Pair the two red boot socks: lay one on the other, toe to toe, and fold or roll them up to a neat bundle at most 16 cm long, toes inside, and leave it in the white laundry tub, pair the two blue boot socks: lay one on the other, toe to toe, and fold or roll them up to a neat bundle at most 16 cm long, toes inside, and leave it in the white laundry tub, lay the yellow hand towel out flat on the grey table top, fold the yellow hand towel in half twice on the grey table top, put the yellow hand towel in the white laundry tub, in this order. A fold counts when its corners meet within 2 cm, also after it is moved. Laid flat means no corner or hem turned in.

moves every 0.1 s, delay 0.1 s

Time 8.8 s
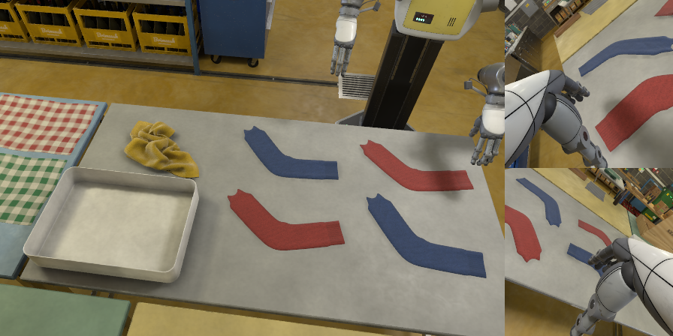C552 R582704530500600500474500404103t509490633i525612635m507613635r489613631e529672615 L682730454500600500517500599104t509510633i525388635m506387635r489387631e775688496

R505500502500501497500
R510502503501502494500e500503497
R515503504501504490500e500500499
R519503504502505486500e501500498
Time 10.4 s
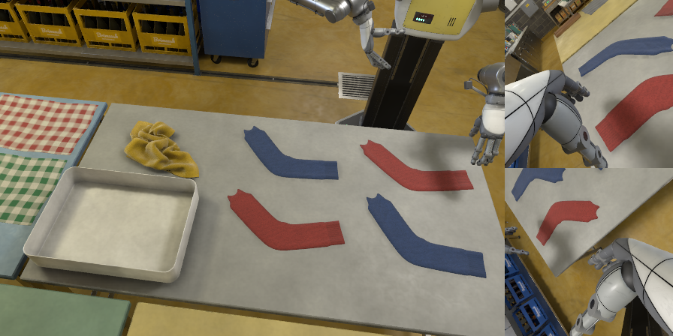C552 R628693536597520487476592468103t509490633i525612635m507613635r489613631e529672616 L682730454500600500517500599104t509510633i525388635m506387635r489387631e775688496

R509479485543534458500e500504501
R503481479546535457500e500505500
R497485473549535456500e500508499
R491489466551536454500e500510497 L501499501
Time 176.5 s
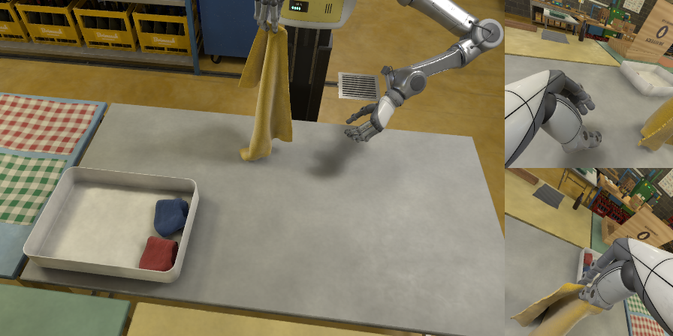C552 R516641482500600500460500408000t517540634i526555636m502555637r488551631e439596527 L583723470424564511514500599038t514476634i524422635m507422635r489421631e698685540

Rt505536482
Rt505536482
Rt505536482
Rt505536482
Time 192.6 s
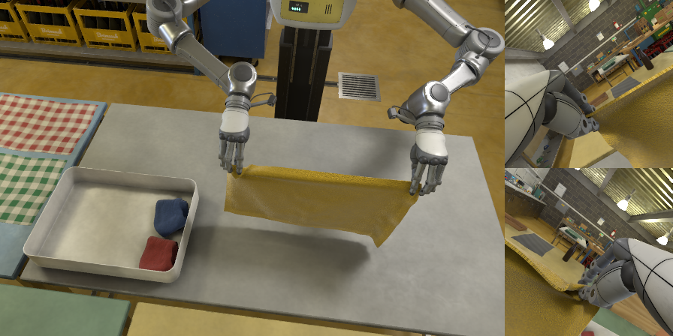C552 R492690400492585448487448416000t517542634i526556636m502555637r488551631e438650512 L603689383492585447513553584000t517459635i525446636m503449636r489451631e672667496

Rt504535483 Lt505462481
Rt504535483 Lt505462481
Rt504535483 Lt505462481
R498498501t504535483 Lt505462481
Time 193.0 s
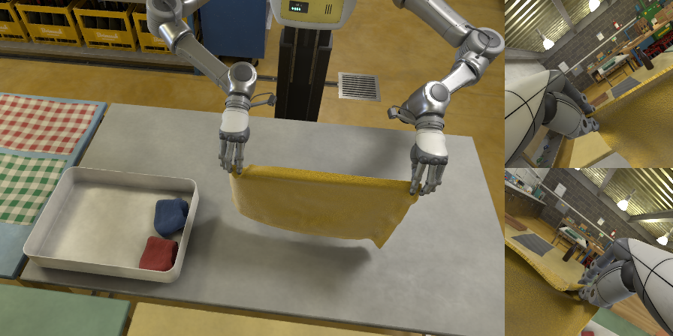C552 R492690400492585448487448416000t517542634i526556636m502555637r488551631e438650512 L603689383492585447513553584000t517459635i525446636m503449636r489451631e672667496

Rt504535483 Lt505462481
Rt504535483 Lt505462481
Rt504535483 Lt505462481
Rt504535483 Lt505462481
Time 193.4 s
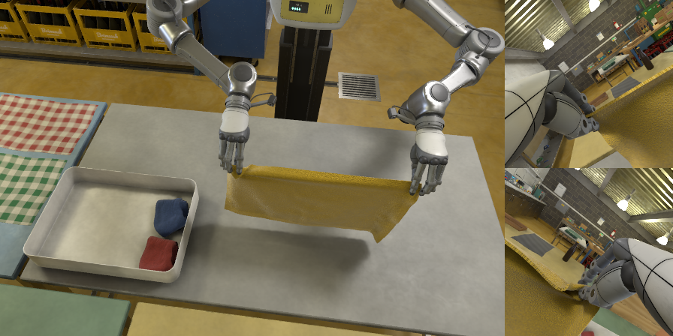C552 R492690400492585448487448416000t517542634i526556636m502555637r488551631e438650512 L603689383492585447513553584000t517459635i525446636m503449636r489451631e672667496

Rt504535483 Lt505462481
Rt504535483 Lt505462481
R499502506t504535483 L501503507501500500500t505462481
R501510519t504535483 L503513520502500500500t505462481
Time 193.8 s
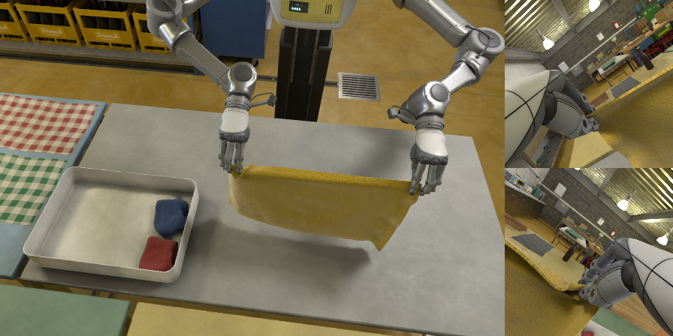C552 R492690400492585448487448416000t517542634i526556636m502555637r488551631e438650512 L603689383492585447513553584000t517459635i525446636m503449636r489451631e672667496

R502520533502500499500t504535483e490509509 L506522533502500500500t505462481
R505526543504500499500t504535483e488511512 L507527543503500500500t505462481
R506528548505500499500t504535483e488513513 L508530549505500499500t505462481
R506530550505501499500t504535483e488512513 L508531551506500499500t505462481
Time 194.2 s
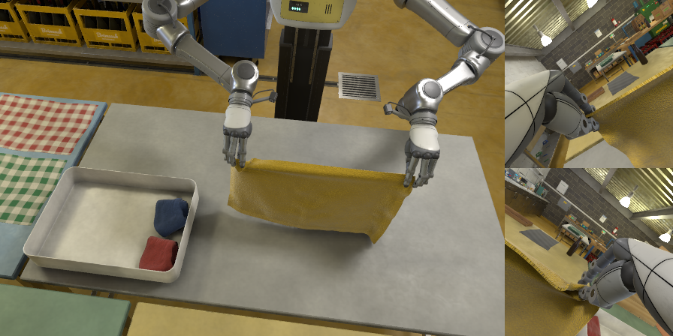C552 R495699414493587451487451414000t517542634i526556636m502555637r488551631e433653516 L605699397493586450512550586000t517459635i525446636m503449636r489451631e678670502

R505530550506501500500t504535483 L508531551506500499500t505462481
R506529550507500500500t504535483 L509530551507500499500t505462481e519503523
R506529550507500499500t504535483 L509530551507500499500t505462481e518500523
R506531550507501499500t504535483 L508532551507500499500t505462481
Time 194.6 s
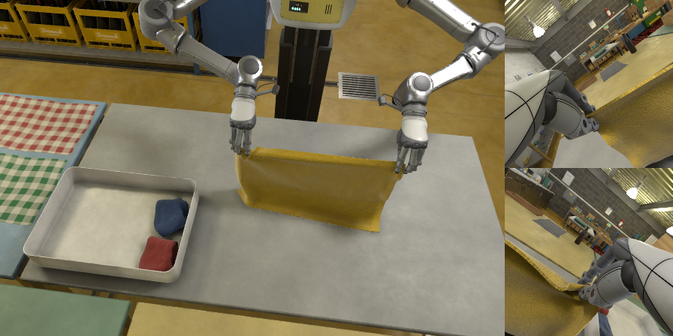C552 R498713438494591459487459410000t517541634i526556636m502554637r488551631e427660524 L609713421494591458513542590000t517459635i525446636m503449636r489451631e689673515

R506534548507501499500t504535483 L508535549507500499500t505462481
R505537546507500499500t504535483e497520510 L507537546507501499500t505462481
R505539543506500499500t504535483e498520509 L507540544507500499500t505462481
R505539540506500500500t504535483 L507540542507500499500t505462481
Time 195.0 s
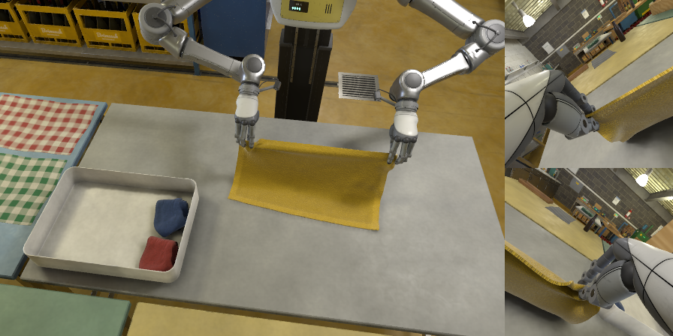C552 R500727455495594466486466407000t517541634i526556636m502554637r488550631e426667527 L611726438495594465514535593000t517459635i525446636m503449636r489451631e693676523

R505539538506500500500t504535483 L506540540507500499500t505462481e506512519
R504538536506500499500t504535483 L506540537506500499500t505462481e505512518
R503538533505501499500t504535483 L505539534505500500500t505462481e503514517
R503537530505501500500t504535483 L505537530505500500500t505462481
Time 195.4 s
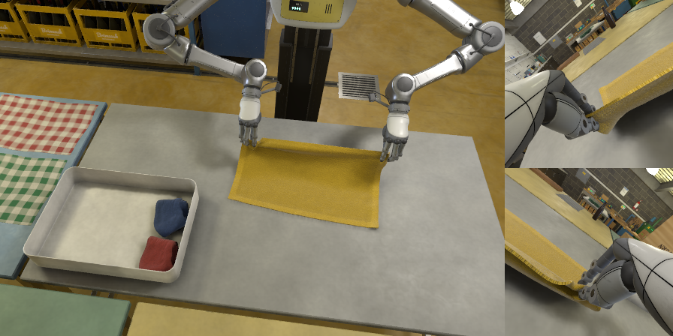C552 R503745472497596474485474405000t517541634i526556636m502554637r488550631e426680533 L614745455496596474514527595000t517458635i525446636m503449635r489451631e696683533

R502534526505500500500t504535483 L504534527505500499500t505462481
R502528521504500499500t504535483e503514507 L503529523504500499500t505462481
R501520516503500500500t504535483 L502521517503500500500t505462481
R499511509t504535483 L502511510t505462481
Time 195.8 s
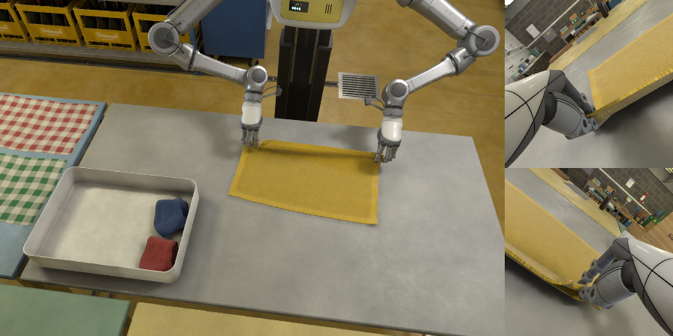C552 R504756480497598479485478403000t517541634i526556636m502554637r488550631e427686536 L615756464497598478514522597000t517458635i525446636m503449635r489451631e696688538

Rt504535483 Lt505463481
Rt504535483 Lt505463481
Rt504535483 Lt505463481
Rt504535483 Lt505463481
Rt504535483 Lt505463481
Rt504533484i495481491m504487493r500502501 Lt504465483i494520491m503509495r500496501
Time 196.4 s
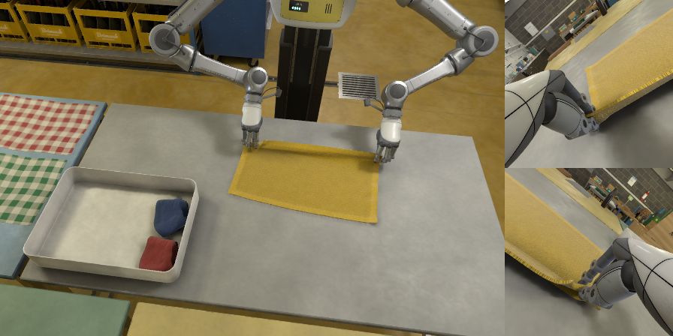C552 R504758481497598480486479403000t517541634i526556636m502554637r488550631e428688537 L615758465497598479514521597000t517458635i525446636m503449635r489451631e696689539

Rt501517492i497494496m504497496r500508501 Lt502481491i498506497m503498499r500492501
Rt498494499i500512500m503514499r500518501 Lt498506498i499488500m502483500r500483501
Rt497483500i501517500m500519498r500522501 Lt497518500i500480501m500479500r500473502
Rt497481501i500518499m500517499r500514500 Lt497520500i499479498m500482500r500481500
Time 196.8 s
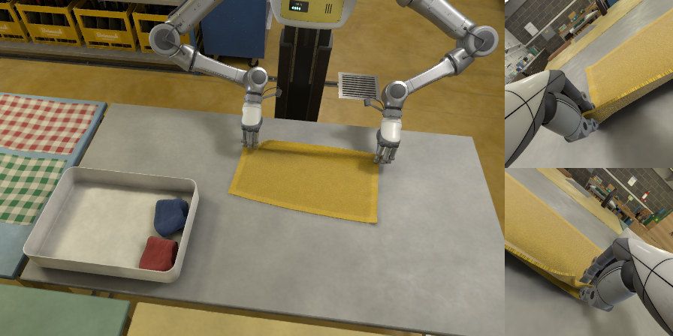C552 R504758481497598480485479403007t517540633i525563636m506564636r488564632e428688537 L615758465497598479514521597004t517459633i525440637m506439635r489437632e696689539

Ri500511499m500510499r500509499 Lt498513501i499486499m500488500r500491499
Rt499496500i500504500m500503500 Lt499504500i499496499m500495500
Lt500500501
R500495501t500501500i500499500 L499495501t500499500
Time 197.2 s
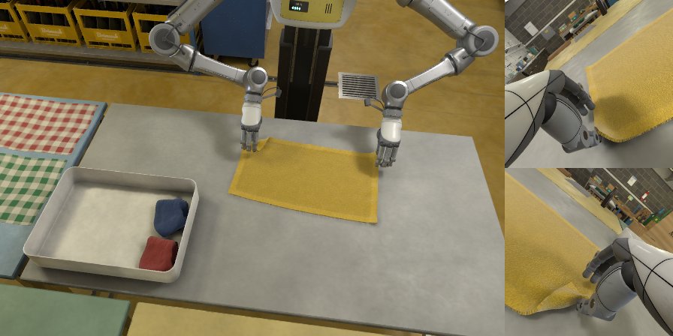C552 R504758481496598480485479403037t514524634i525578636m506577635r488577631e428687537 L615758465497598479514521597037t514476634i525423635m506423635r489423632e696689539

R500485501 L500485501
R495474500502502499500 L504473499503498500500
R484463499508506498500e486467496 L514463496508495499500e509463485
R477462499513509497500e483457497 L520461493513492498500e510453480
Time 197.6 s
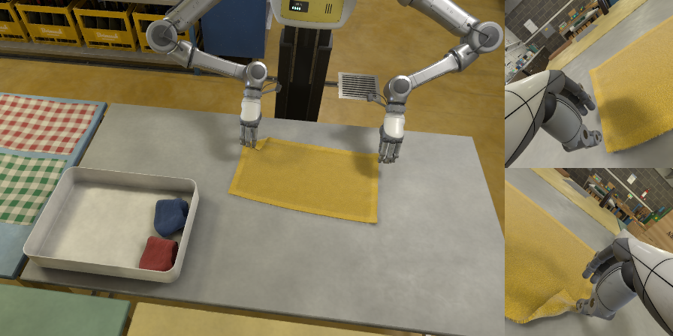C552 R503751481497598482483482403036t514524634i525577635m506577635r488577631e426685536 L617751464497598482512518598036t514475634i525423635m506423635r489423632e697685538

R476470500514509497500e485462500 L522470492514491498500
R480482500511507498500e490472501 L518482494511492499500
R489491501506504499500 L510491497506496500500
hold
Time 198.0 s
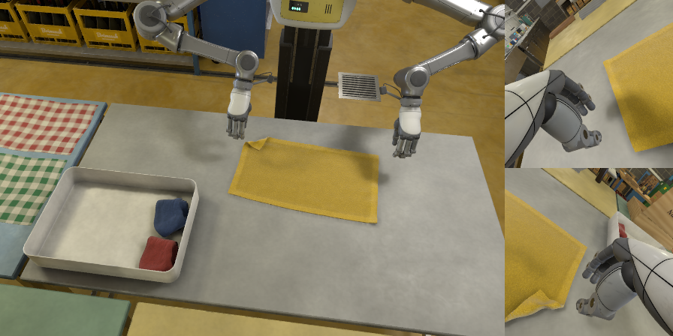C552 R494740481500600500472500404036t514524634i525577635m506577635r488577631e420670536 L625740462500600499501501600036t514475634i525423635m506423635r489423632e700668532

hold
hold
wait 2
R499500500 L499499501
hold
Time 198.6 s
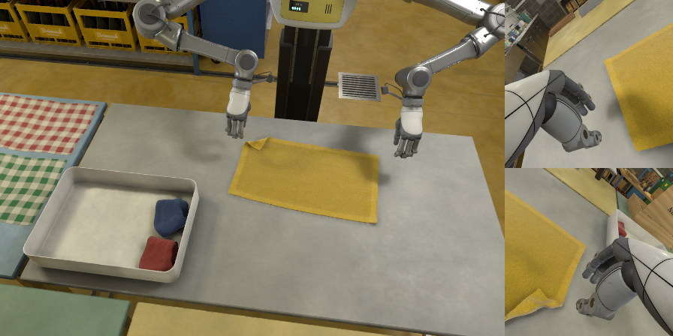C552 R494740482500600501471500404036t514524634i525577635m506577635r488577631e420668536 L626740462500600500501500600036t514475634i525423635m506423635r489423632e700667532

hold
R508505495499497500500
R517511487498494500500
R526516480497491500500
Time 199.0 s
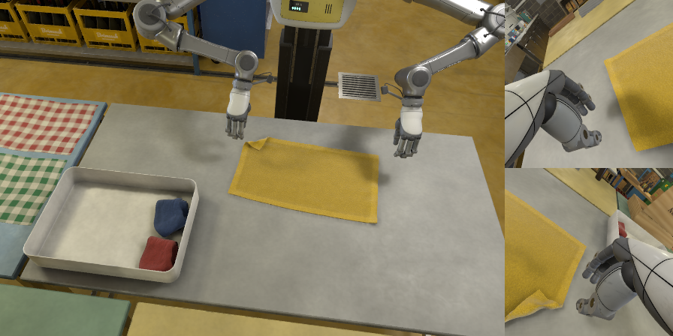C552 R495741481500600500473500404036t514524634i525577635m506577635r488577631e420669535 L625740462500600500501500600036t514475634i525423635m506423635r489423632e700667532

R531520477497490500500e523517478
R530525479497490501500e523518480
R524528485497492500500e521519486
R512528495498495500500e512520497 L499499502
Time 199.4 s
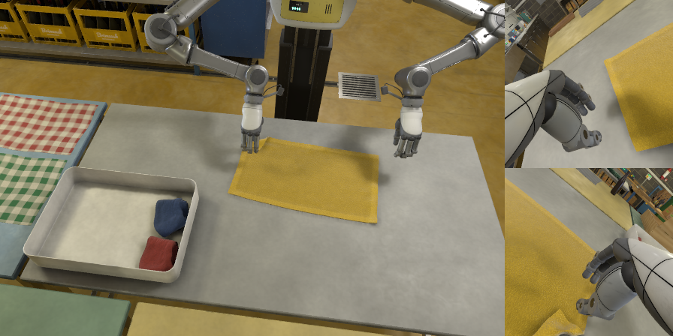C552 R507750471499600497486497401036t514524634i525577635m506577635r488577631e429676527 L626740462500600500501500600036t514475634i525423635m506423635r489423632e700667532

R501527505e505518505
R495518515
R492508520
R491503523
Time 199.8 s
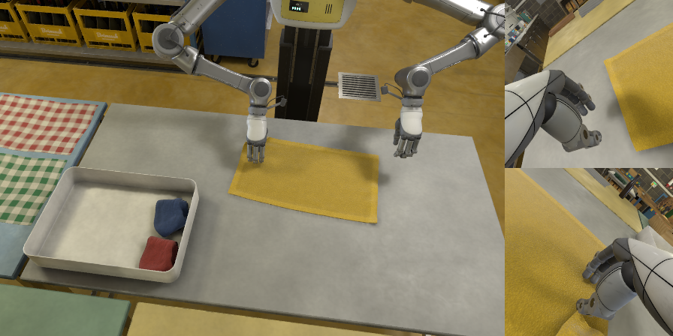C552 R509760472499600495491495401036t514524634i525577635m506577635r488577631e432683528 L625740462500600500501500600036t514475634i525423635m506423635r489423632e700667532

R491500523
R491500523
R491500522e490499512
R491500522e490497511
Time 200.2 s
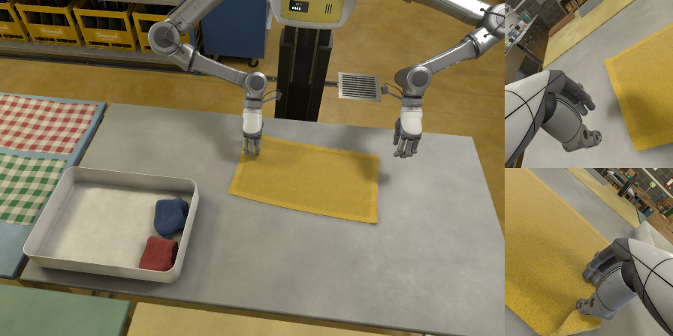C552 R506761481499600495491495401035t514525634i525577635m506577635r488577631e428685535 L625740462500600500501500600036t514475634i525423635m506423635r489423632e700667532

R491499522e490497512
R491499523
R491497523
R492484519
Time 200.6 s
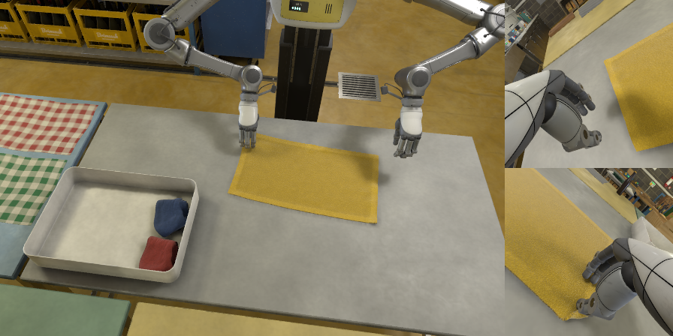C552 R502761490499600495490495401035t514525634i525577635m506577635r488577631e423684540 L625740462500600500501500600036t514475634i525423635m506423635r489423632e700667532

R492470515e488481506
R486460504502504500500e487470501
R479459494504509499500e487464500
R478467489504510499500e490468500
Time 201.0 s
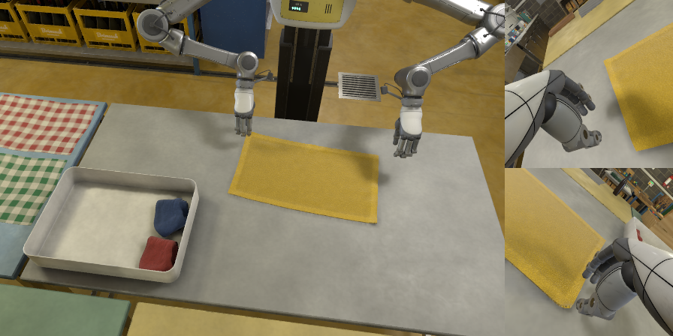C552 R497750496499600496488496401035t514525634i525577635m506577635r488577631e418677544 L625740462500600500501500600036t514475634i525423635m506423635r489423632e700667532

R482478490503508500500e494477499
R490489495
R497495499
R499499501500501500500
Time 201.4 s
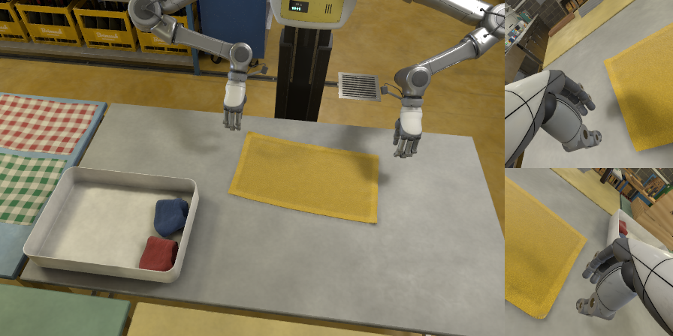C552 R490740492500600500477500403035t514525634i525577635m506577635r488577631e414667544 L625740462500600500501500600036t514475634i525423635m506423635r489423632e700667532

hold
R500500501500500500500
R501501500
R506508499499499500500
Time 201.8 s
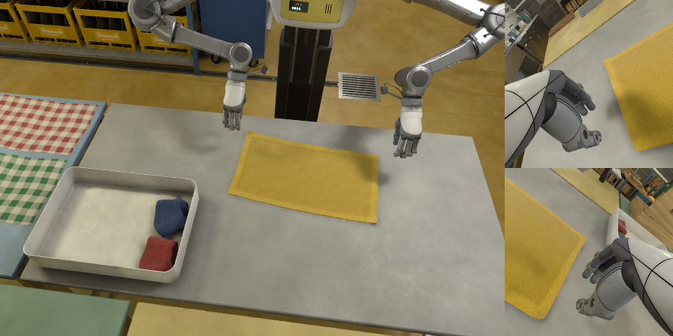C552 R490740492500600500477500403035t514525634i525577635m506577635r488577631e415667544 L625740462500600500501500600036t514475634i525423635m506423635r489423632e700667532

R513517498498497500500
R521527495497496501500
R524533495497496501500e520531485
R518533499497497500500e517527491
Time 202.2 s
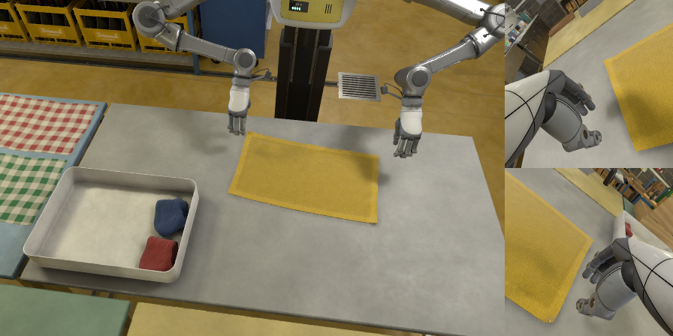C552 R497749490499600498481497402035t514525634i525577635m506577635r488577631e421678540 L625740462500600500501500600036t514475634i525423635m506423635r489423632e700667532

R509530505498498500500
R501522511
R497514514499499500500
R495507513
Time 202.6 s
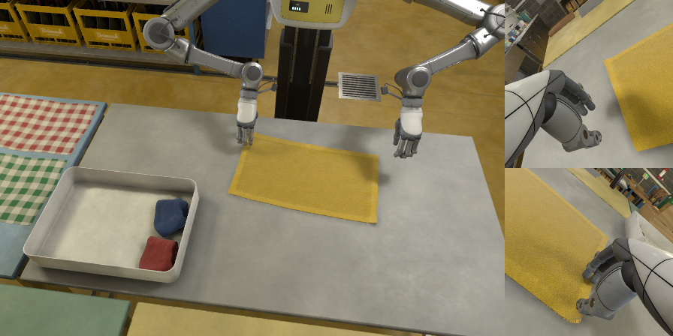C552 R500760491499600496483495402035t514525634i525577635m506577635r488577631e423684540 L625740462500600500501500600036t514475634i525423635m506423635r489423632e700667532

R495503511
R497502507
R498500505
R499492503
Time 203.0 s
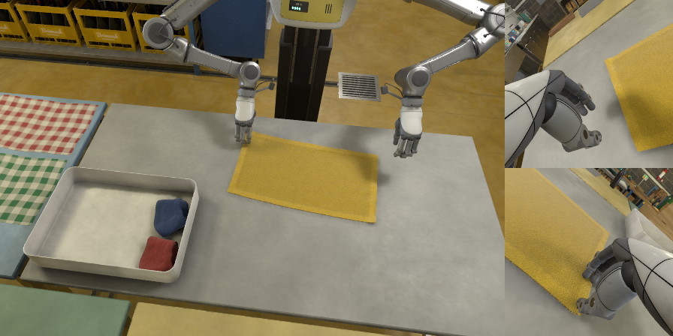C552 R499762495499600495484495401034t515526634i525577635m506577635r488577631e422686544 L625740462500600500501500600036t514475634i525423635m506423635r489423632e700667532

R499482502e496488496
R497469501501502499500e494479494
R494462500503504499500
R493466500504505500500
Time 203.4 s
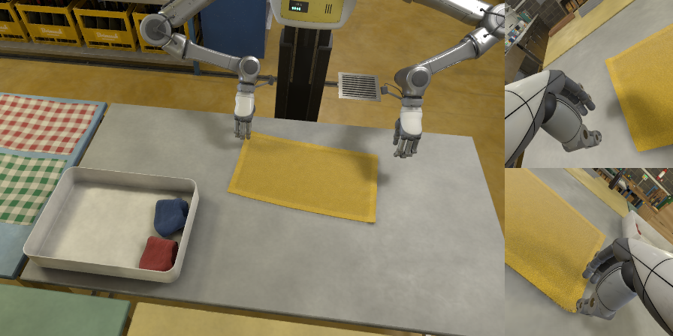C552 R498755496499600495483495402035t514525634i525577635m506577635r488577631e420681543 L625740462500600500501500600036t514475634i525423635m506423635r489423632e700667532

R494474499504504500500
R496486499
R498495501501501500500
R500499501
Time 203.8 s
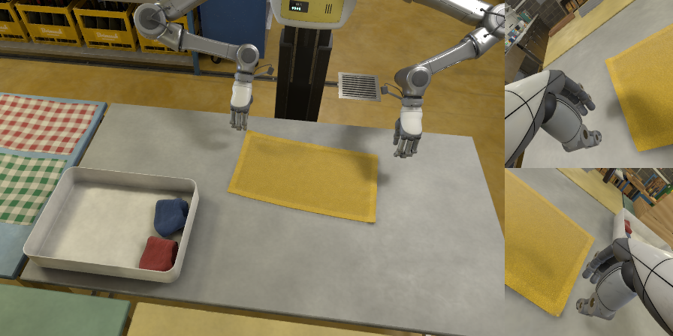C552 R496744495500600501477501403035t514525634i525577635m506577635r488577631e418674542 L625740462500600500501500600036t514475634i525423635m506423635r489423632e700667532

hold
hold
hold
R503504502499500500500 L494505505500502500500
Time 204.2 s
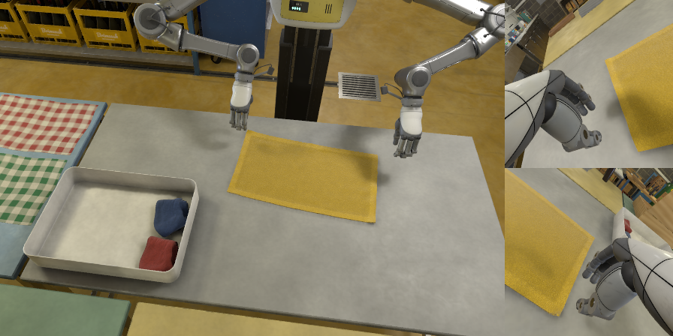C552 R496744495500600501477501403035t514525634i525577635m506577635r488577631e418674542 L625740462500600500501500600036t514475634i525423635m506423635r489423632e700667532

R506510504 L487512510499505500500
R509516506498500500500e508516496 L481520515498508500500
R511519507 L476525518498510500500
R513521507498500500500 L474528519499511500500
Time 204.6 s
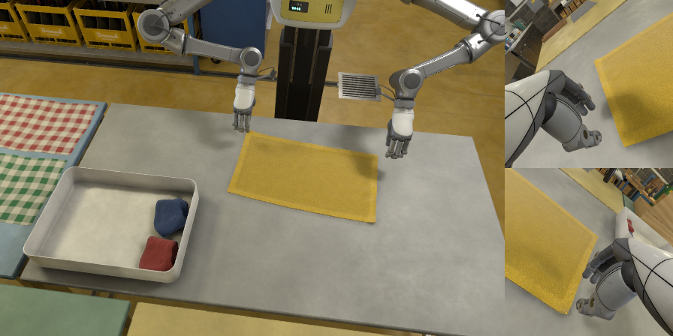C552 R499749497500600499477499403035t514525634i525577635m506577635r488577631e420678541 L619747466500600498509502600036t514475634i525423635m506423635r489423632e699672532

R512522506 L476527518498510500500
R508523505499500501500 L484526513499507500500
R504522503e507513500 L491524508499504501500e493516502
R502517502e504507500 L496518504e495510501
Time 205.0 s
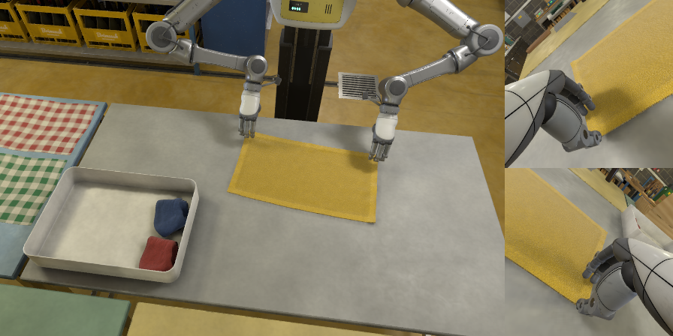C552 R503759499499600497477497403035t514525634i525577635m506577635r488577631e424688541 L611758472500600497522503598036t514475634i525423635m506423635r489423632e695684533

R500511501 L499511502
R500505501 L500505501
L500501501
hold
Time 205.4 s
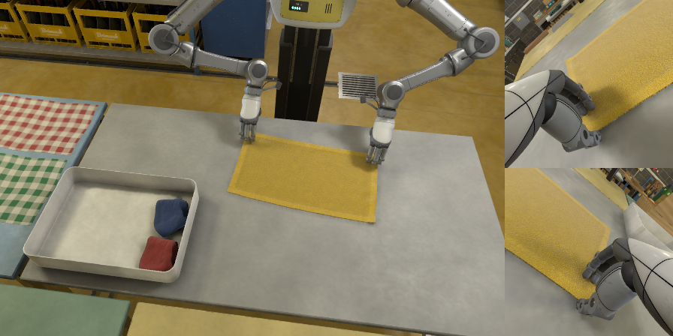C552 R503762499499600497477496403035t514525634i525576635m506576635r488577631e426690541 L610762472499600496523504597036t514475634i525423635m506423635r489423632e694687534

hold
Rt501503500i500497500m500498500r500497500 Lt501497500i500503500m500503500r500504500
Rt501505500i500496500m500496500r500495500 Lt501495500i500504500m500505500r500506500
Ri500496500 Li500504500r500506500
Rt501504500i500496500m500496501r500495500 Lt501495500i500504500m500505500r500506500
Rt501504500i500496500m500497501r500495500 Lt501496500i500504500m500505500r500506500
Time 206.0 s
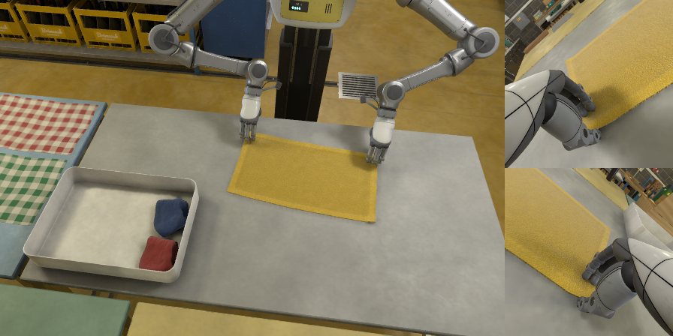C552 R503762498499600497477496403028t515529634i525573635m506573635r488572631e426690541 L610762472499600496523504597028t515471634i525427635m506428635r489429632e694687534

Rt501504500i500496500m500496500r500495500 L500501501t501496500i500504500m500505500r500506500
Rt501504500i500495500m500495500r500495500 Lt501496500i500504500m500505500r500506500
Rt501504500i500495500r500495500 Lt501496500i500504500m500505500r500506500
Rt501504500i500495500m500496500r500495500 Lt501496500i500504500m500504500r500506500
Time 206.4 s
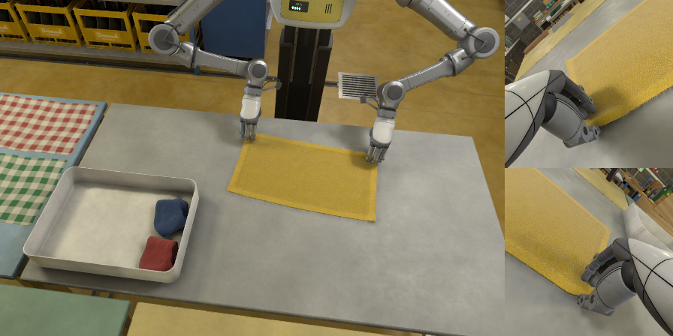C552 R503762498499600496477496403020t516532634i525569635m506569635r488566631e426690541 L610762472499600496523504597019t516467634i525431635m506433635r489436632e694687534

Rt501505500i500495500m500496500r500495500 Lt501496500i500504500m500504500r500506500
Rt501505500i500494500m500496501r500495500 Lt501496500i500504500m500504500r500506500
Rt501505500i500494500m500496501r500495500 Lt501496500i500505500m500504500r500506499
Rt501506500i500493500m500496501r500495500 Lt501496500i500505500m500504500r500505499
